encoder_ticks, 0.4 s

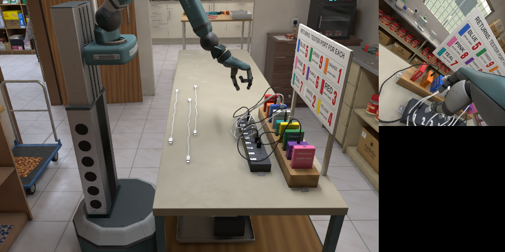R joints 19 44 108 -19 -4, 640 -185 184, 16 -10 -98, 95 -26 18, 16, tips 15 25 125, 16 68 125, 6 44 75. Torso joints 800. Base. Camera 437 -1443 639, -2 89 -45, 100 1 -1
2262,2543,3281,1830,1998,16,15,25,125,16,68,125,6,44,75,800,0,0,2048

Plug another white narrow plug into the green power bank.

2209,2433,3472,1751,2134,16,15,25,125,15,68,125,6,44,74,800,0,0,2048
